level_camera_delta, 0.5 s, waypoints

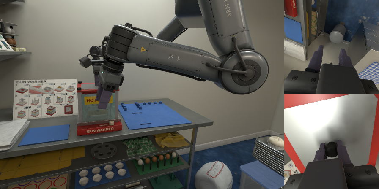R -294 198 1020, 0 100 0, 35 0 -94, 29. L -136 163 518, -32 94 13, 40 26 -88, 42. Base. Camera 482, 1 25 97, 100 -5 0

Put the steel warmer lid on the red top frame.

R500498500500500500519 L500500500 B500500500
